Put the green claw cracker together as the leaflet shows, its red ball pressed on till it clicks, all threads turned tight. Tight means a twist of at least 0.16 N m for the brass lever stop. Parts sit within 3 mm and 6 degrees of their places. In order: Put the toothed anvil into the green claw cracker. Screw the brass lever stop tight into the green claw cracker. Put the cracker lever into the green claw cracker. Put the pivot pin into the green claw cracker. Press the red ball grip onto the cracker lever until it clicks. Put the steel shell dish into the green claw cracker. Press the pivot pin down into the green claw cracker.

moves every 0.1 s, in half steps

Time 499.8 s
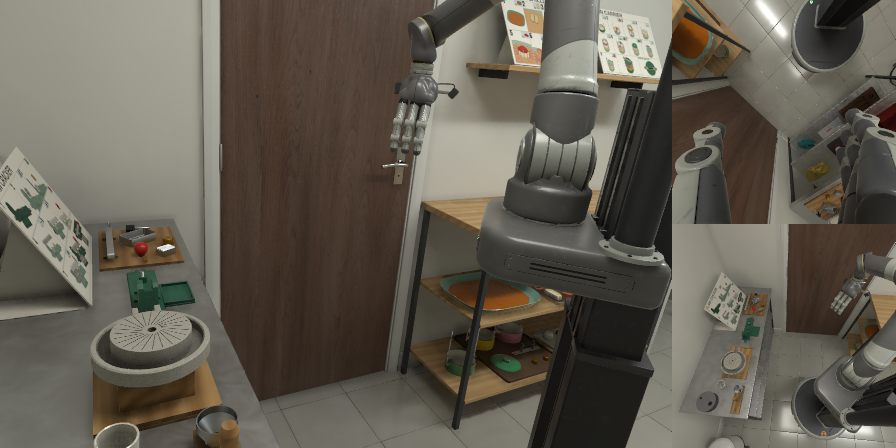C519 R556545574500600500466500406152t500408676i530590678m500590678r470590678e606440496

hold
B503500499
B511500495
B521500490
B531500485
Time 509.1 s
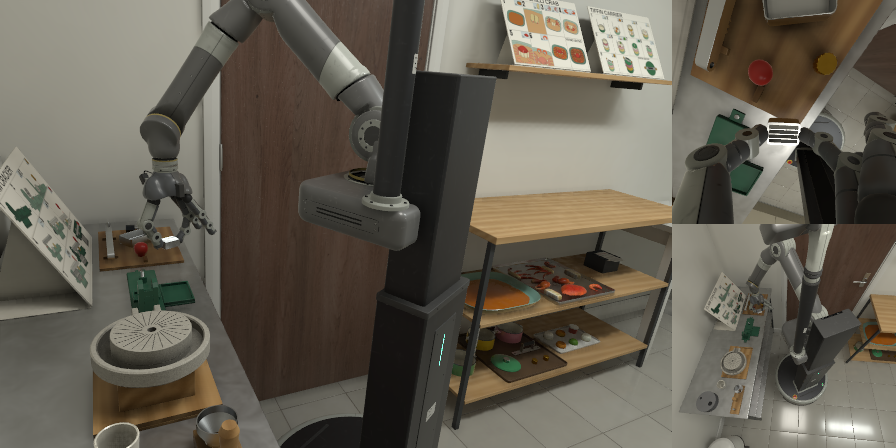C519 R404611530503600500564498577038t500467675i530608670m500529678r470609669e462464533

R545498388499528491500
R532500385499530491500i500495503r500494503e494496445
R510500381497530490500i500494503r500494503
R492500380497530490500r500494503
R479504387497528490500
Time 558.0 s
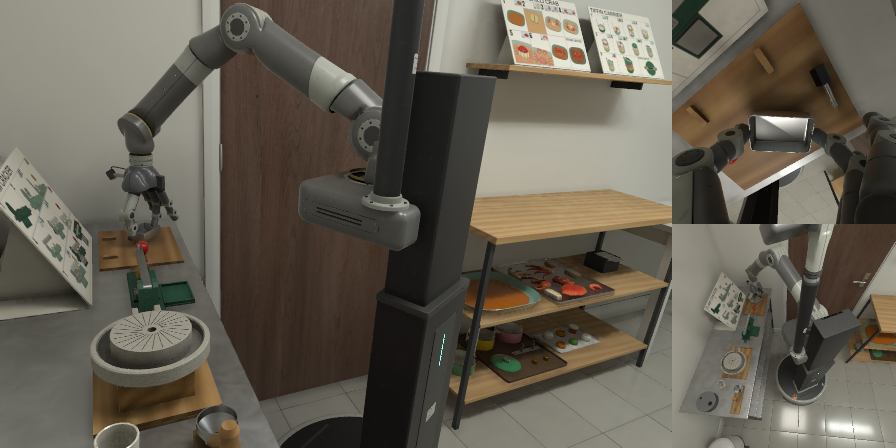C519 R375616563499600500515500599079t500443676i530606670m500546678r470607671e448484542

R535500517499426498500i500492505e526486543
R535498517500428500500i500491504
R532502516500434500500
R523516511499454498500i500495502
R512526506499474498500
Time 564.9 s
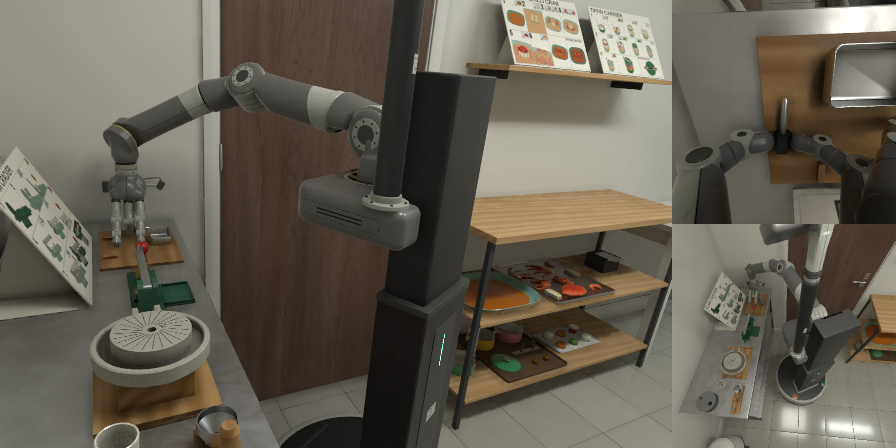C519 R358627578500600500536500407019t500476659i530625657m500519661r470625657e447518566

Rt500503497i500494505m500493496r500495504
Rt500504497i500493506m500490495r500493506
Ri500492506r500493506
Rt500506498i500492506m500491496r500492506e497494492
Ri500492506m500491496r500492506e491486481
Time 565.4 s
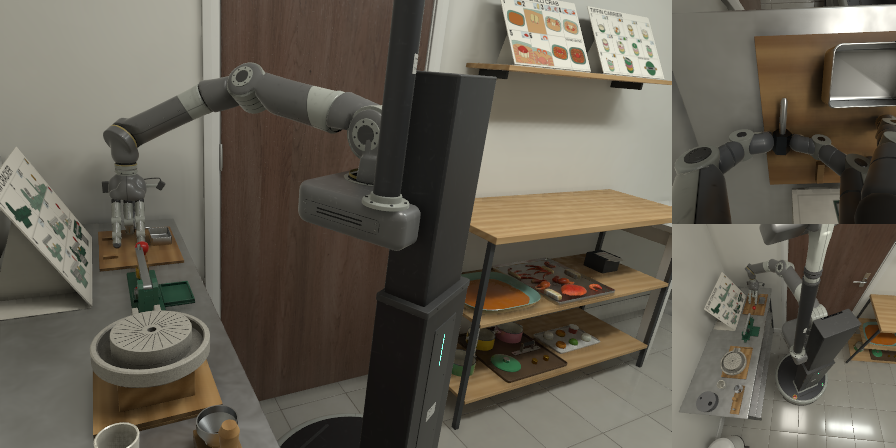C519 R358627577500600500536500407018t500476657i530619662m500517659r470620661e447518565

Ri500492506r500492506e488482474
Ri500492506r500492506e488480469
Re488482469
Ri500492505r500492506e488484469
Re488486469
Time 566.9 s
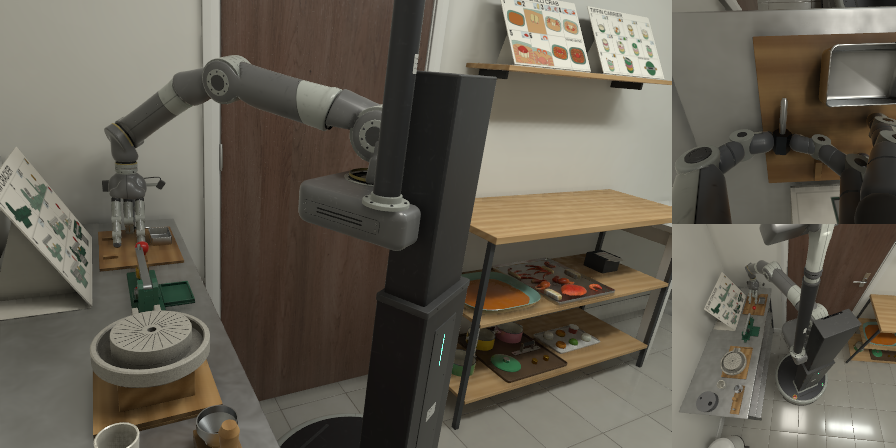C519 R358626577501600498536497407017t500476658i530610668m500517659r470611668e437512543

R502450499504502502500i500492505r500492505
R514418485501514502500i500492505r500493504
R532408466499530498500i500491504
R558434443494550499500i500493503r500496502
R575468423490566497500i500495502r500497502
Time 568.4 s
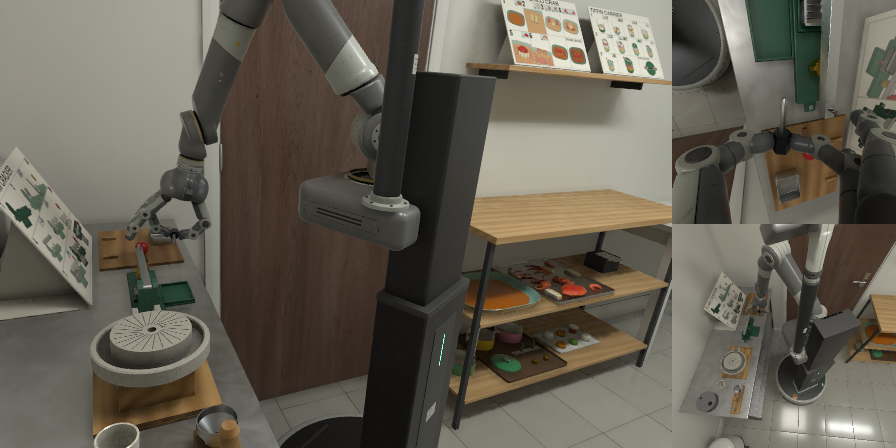C519 R408607522476597494406475477017t500476658i530595676m500517660r470595676e470455507

R549500415498576511500
R544500418500574510500e532486459
R539502427501562509500e523494456
R540504429502564506500e515498457
R535502432505556506500e504502472
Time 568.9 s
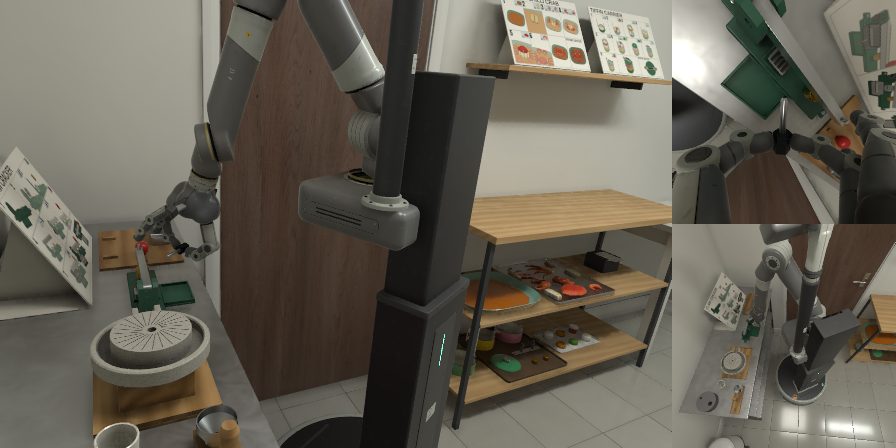C519 R419607502469594513414466537017t500476658i530595676m500517660r470595677e478451496

R531502430505558506500e490510483
R533506424506568508500e484520465
R535514420508570507500e480534438
R535528420508564504500e475544424
R523538446505544504500e472546438
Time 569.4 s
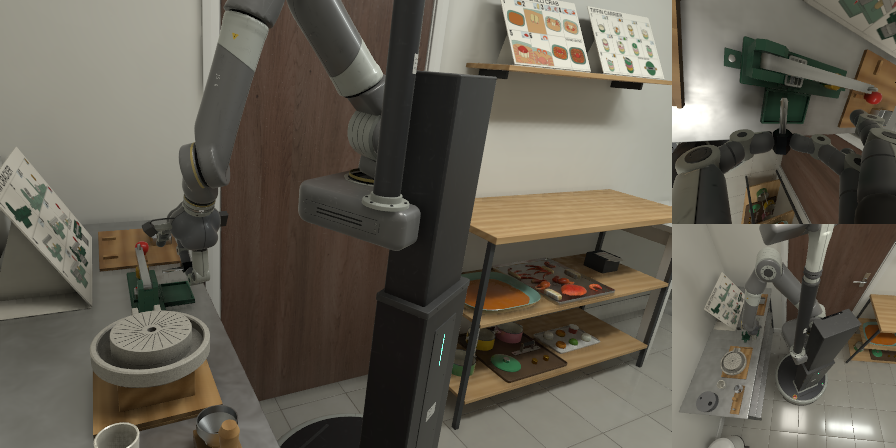C519 R428609484476591534448458575017t500476658i530595676m500517660r470595677e474457483

R508542477503518500500
R502528496500504500500
R500512500
hold
R500500500500500500500
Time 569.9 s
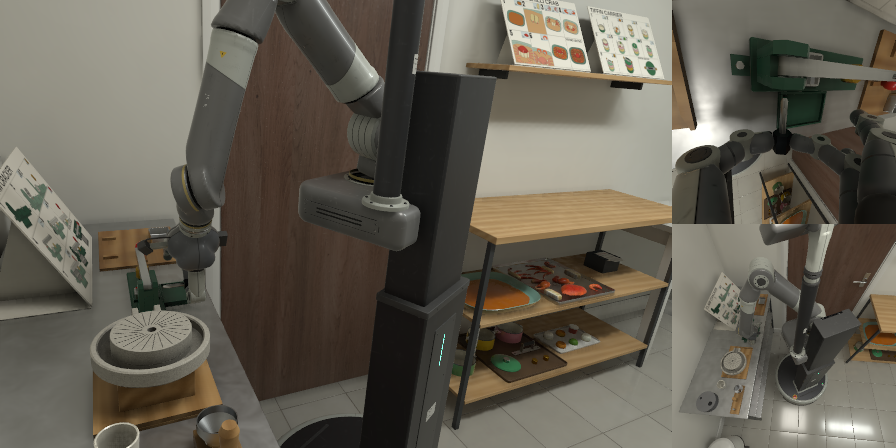C519 R430617479481590539460456580017t500476658i530595676m500517660r470595677e471463478

hold
hold
R500498500
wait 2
R495498496500500503500
R489496495498498504500
R488496494
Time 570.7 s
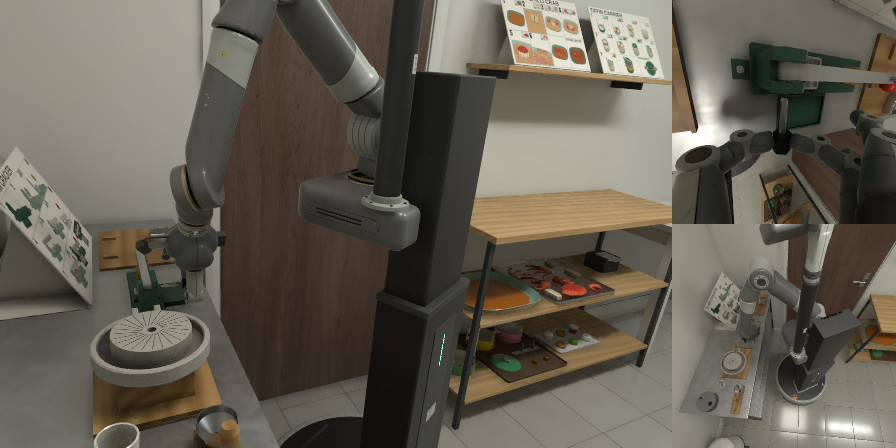C519 R429616478479590539460456580017t500476658i530595676m500517660r470595677e471463477

R485498493
R481500491
R480500490
R488500494
hold
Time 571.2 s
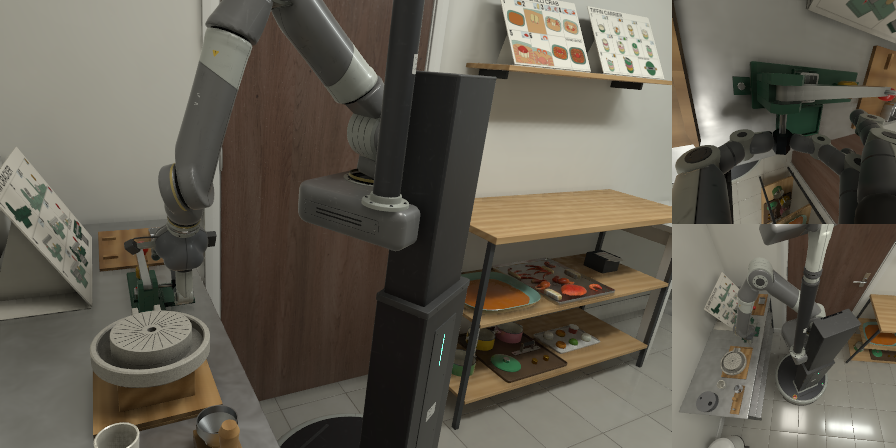C519 R424616476479590538460456580017t500476658i530595676m500517660r470595677e469464478

hold
R487498492
R473498487
R471500487
R477500489
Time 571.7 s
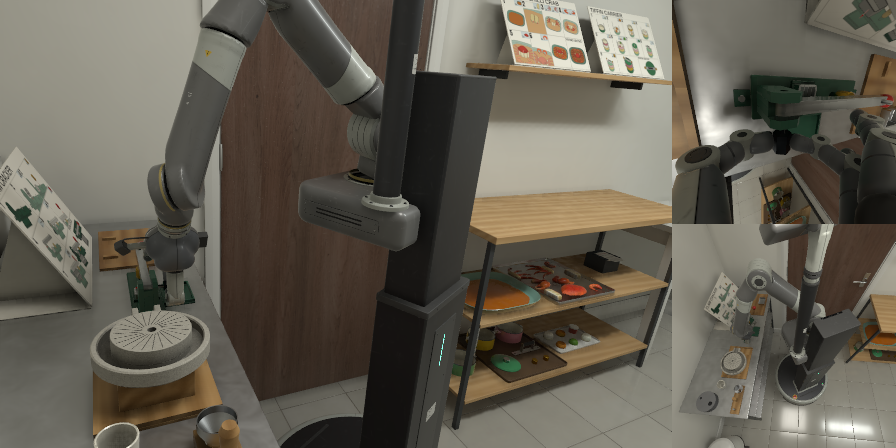C519 R421616475479590538460456580017t500476658i530595676m500517660r470595677e467466478

R487498492
R495498496
hold
hold
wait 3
Rt500503499m500495498
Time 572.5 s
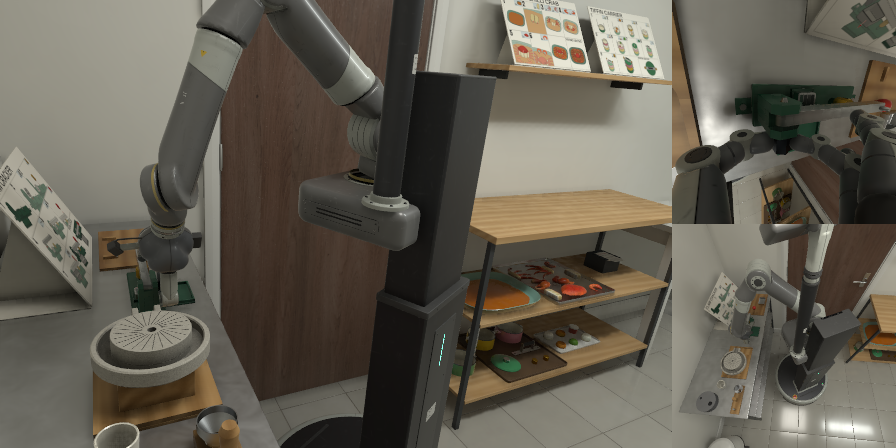C519 R418616473479590538460456581017t500476658i530595676m500517660r470595677e466466478

R500500503t500501500m500499500
Rt500499500m500501500
Rt500497500m500503500
Rt500496499m500504499
Rt500496500i500509496m500506500r500509496
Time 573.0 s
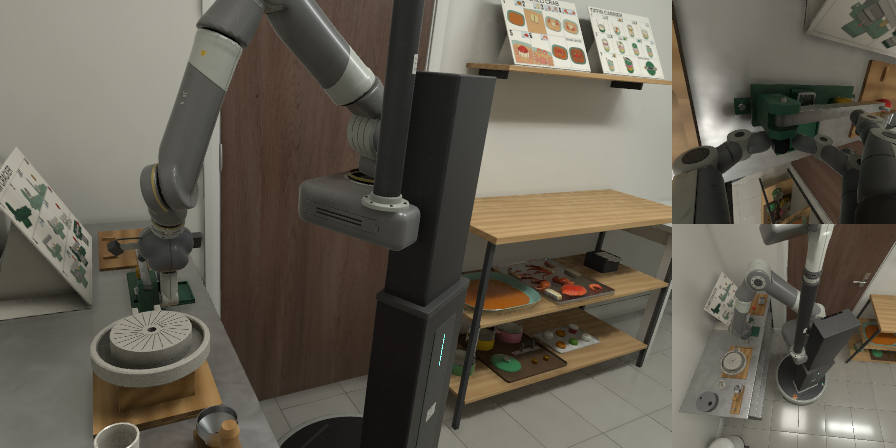C519 R418616473479590538460456580024t500472658i530595676m500520660r470595676e466466478

Rt500497500i500519490m500505500r500517491
Rt500501500i500520488r500521487
Ri500516489r500517488
Ri500512490r500513490
Ri500509493r500508493
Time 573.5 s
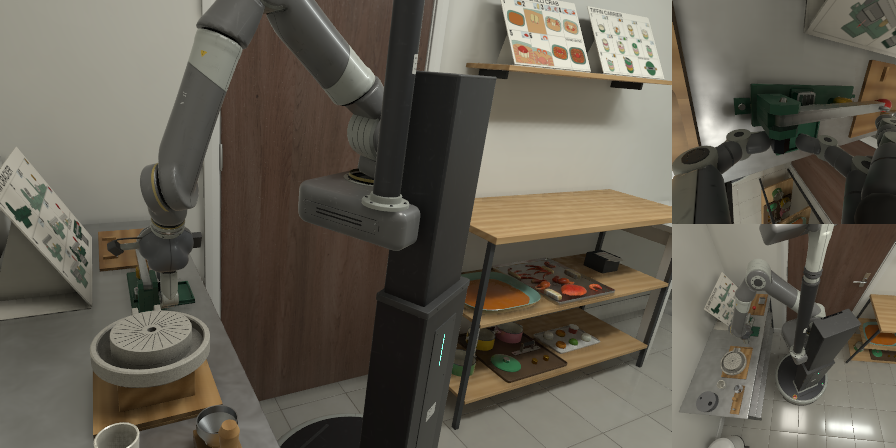C519 R418616473479590538460456581028t500473658i530620661m500524660r470621660e466466478

Ri500506495r500505495
R501500502
R500500503r500503497
Rr500503497
Rr500503497
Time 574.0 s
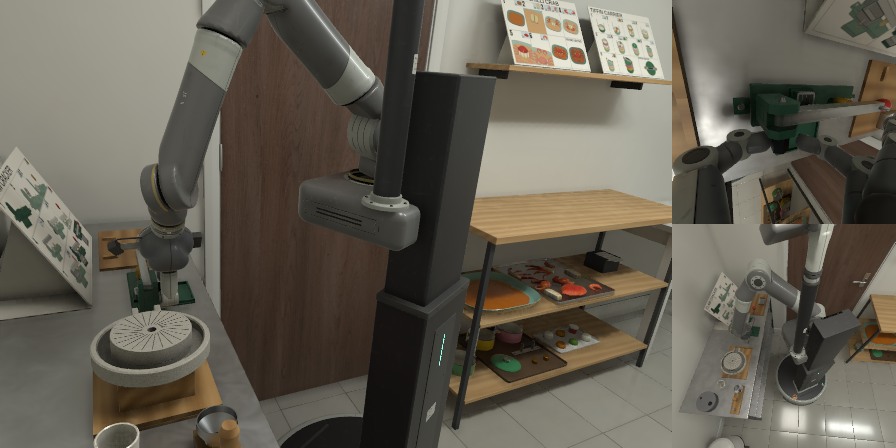C519 R418616474479590538460456581028t500473658i530624657m500524660r470619662e466466478

R500498503r500503497
R500496500t500501500r500507494
R500494500
R500492500r500508493
Rr500503497
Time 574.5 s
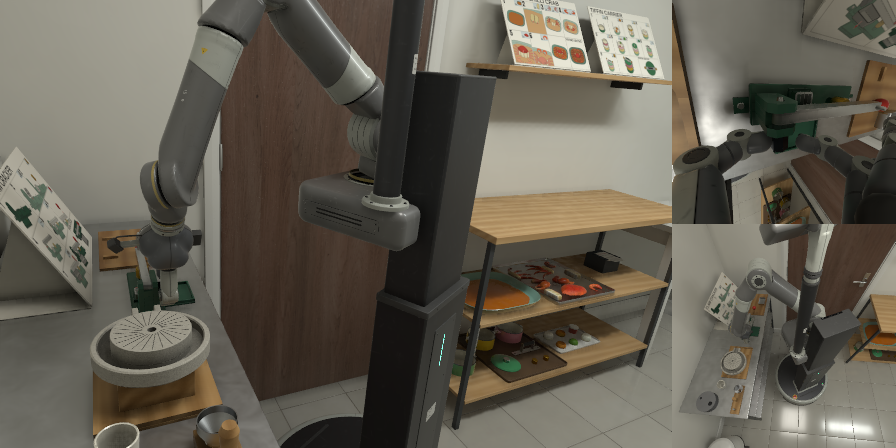C519 R418615474479590538460456580028t500473658i530624657m500524660r470625657e467466479

hold
hold
Rt500501499
hold
hold
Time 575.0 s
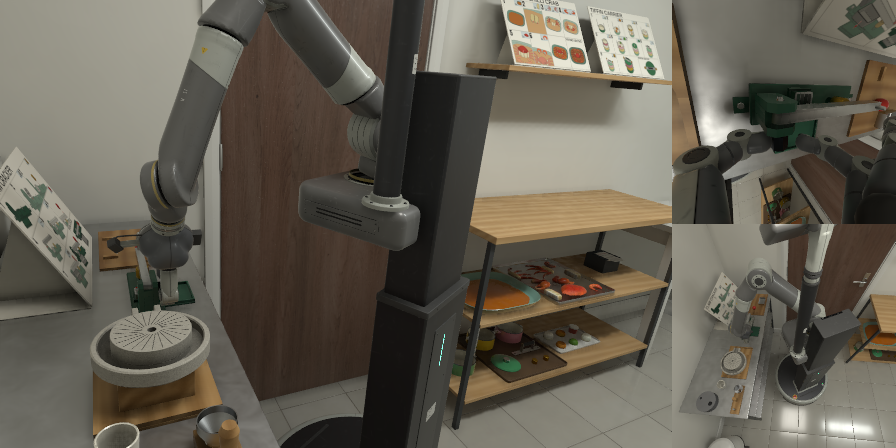C519 R418615474479590538460456581028t500473658i530624657m500524660r470625657e467465479

hold
hold
R500498503
R498500504
R498504504
R498506504t500501500
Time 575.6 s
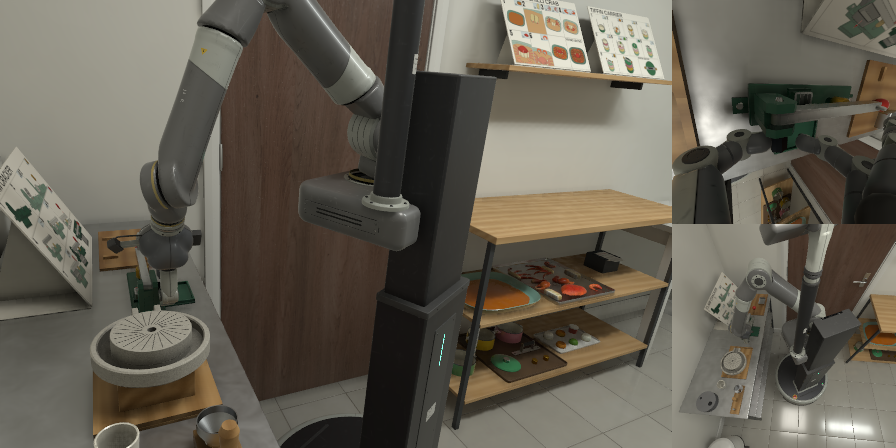C519 R418615474479590538460456581028t500473657i530624657m500524660r470625657e467466479

R498506504
hold
R500500503
hold
hold
hold
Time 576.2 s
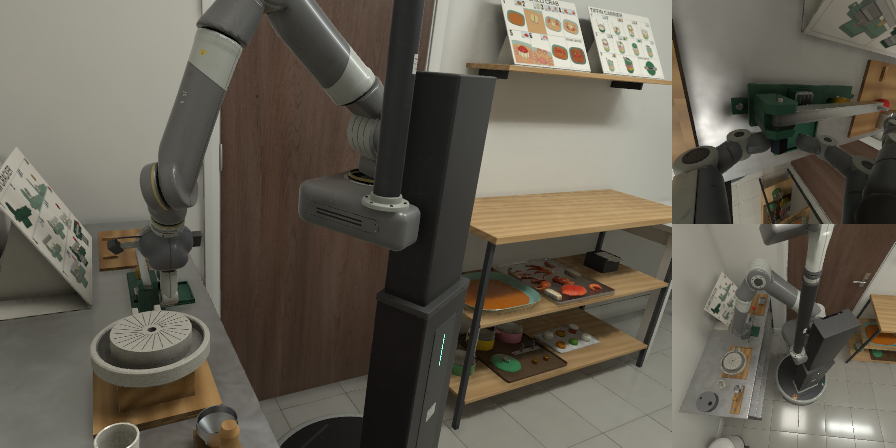C519 R418616474479590538460456581028t500473658i530624657m500524660r470625657e466466479

R498502504
R498504507
R499504506502500499500
Rt500502500
hold
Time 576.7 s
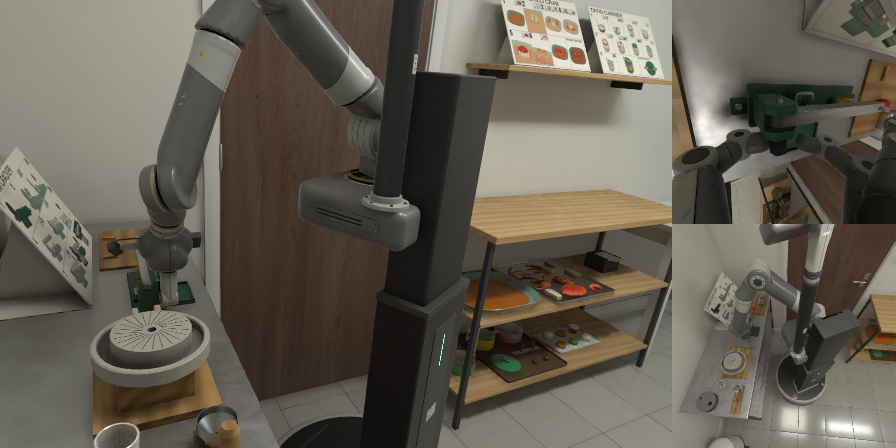C519 R418617475479590539460456580028t500473658i530624657m500524660r470625657e466467479

hold
hold
R498500501t500493501m500509500
R500500500t500486507m500516509
R502502499t500481510
R503500498t500488507
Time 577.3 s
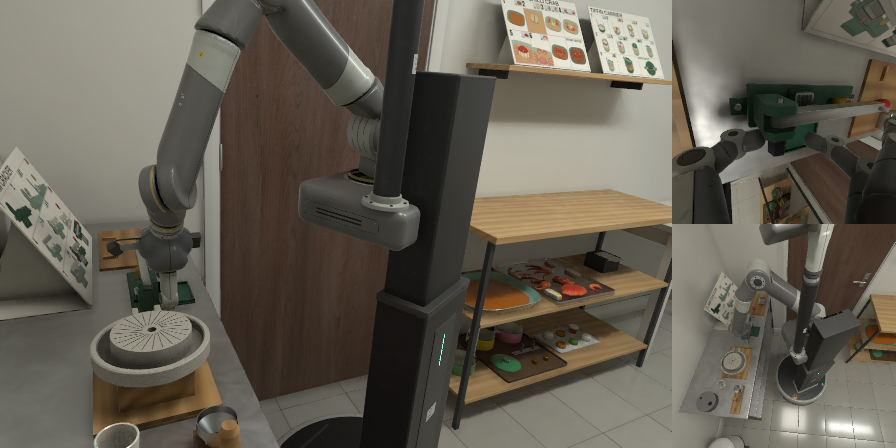C519 R418617475479590539460456580053t500462664i530624657m500538667r470625657e465467478

R506492495t500496503
R509484496t500499501
R508468497
R502450499t500502498
R494424509497506500500t500502498
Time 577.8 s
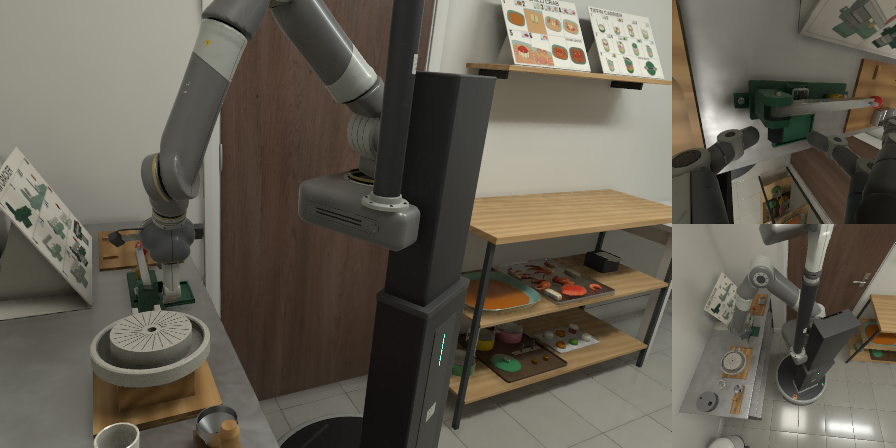C519 R419610474479590539460456580061t500456668i530624657m500540669r470625657e469462481

R486406525496516498500t500501499e539448553
R465420558489536495500e519464563
R448448585484554492500e494486569
R447476586485552493500
R458492568488542497500
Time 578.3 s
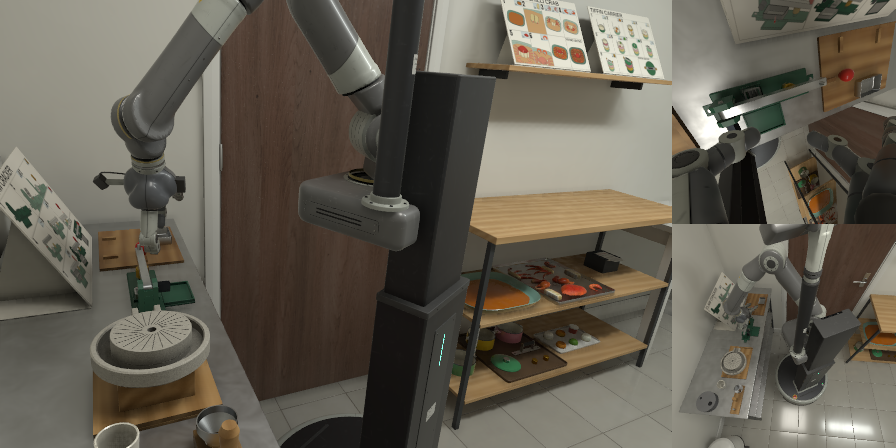C519 R410593489494594534489466593059t500457667i530624657m500540669r470625657e473454497

R467498556489538498500e470510557
R465498558490536500500e467514576
R462502567488540501500e469518590
R462500570487542502500e474520593
R462500570485542503500e480524594
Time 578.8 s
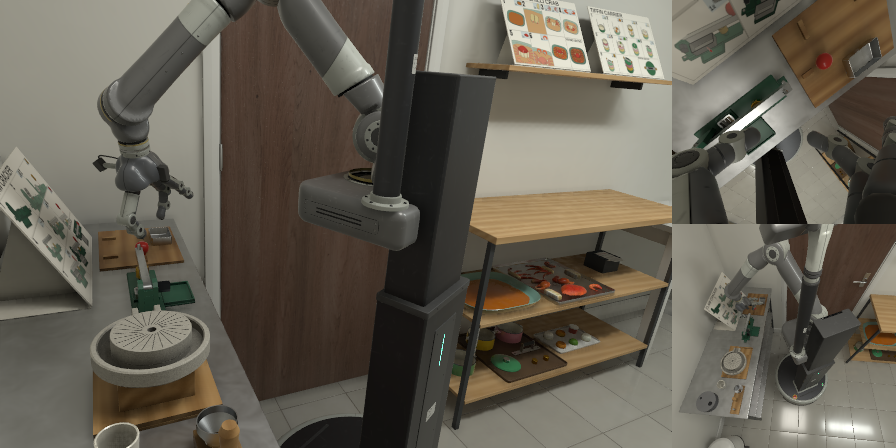C519 R400592506505597523524476594059t500457667i530624657m500540669r470625657e465459518

R457500576485548506500e484528601
R450500588485554506500e491532606
R446504596484560509500e494536604
R444516603484564512500e498540596
R448538595485558513500e494550591
